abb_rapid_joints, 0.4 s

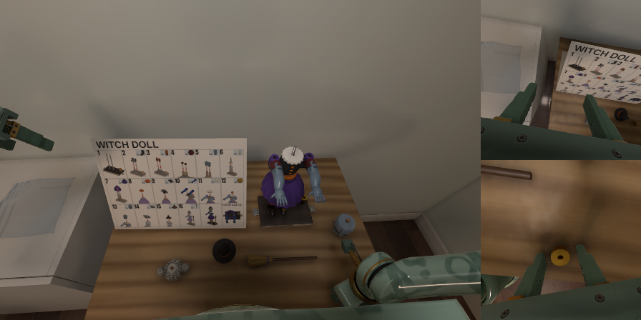R joints 45 64 -111 124 45 -69 -95, 175 -283 17, -1 -1 -100, 33 -94 1, 44. L joints 55 83 -40 121 113 -101 -117, 424 395 374, 34 -4 -94, -9 -100 1, 68. Torso joints 390. Base. Head -3 52. Camera 124 -4 679, 61 -4 -79, -6 -100 0
T_ROB_R: MoveAbsJ [45.0,63.7,-110.6,124.3,45.1,-69.4,-95.0], vmax, fine, tool0;
T_ROB_R: g_MoveTo 44.4;
T_ROB_L: MoveAbsJ [55.4,82.6,-39.9,121.2,113.2,-101.4,-117.5], vmax, fine, tool0;
T_ROB_L: g_MoveTo 68.4;
Set_torso [389.6];
Set_base [0.0,0.0,0.0];
Set_head [-3.3,52.0];

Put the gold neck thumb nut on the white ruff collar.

T_ROB_R: MoveAbsJ [44.8,63.5,-110.6,123.7,44.9,-68.9,-95.2], vmax, fine, tool0;
T_ROB_R: g_MoveTo 4.4;
Set_base [-0.1,-0.2,0.0];
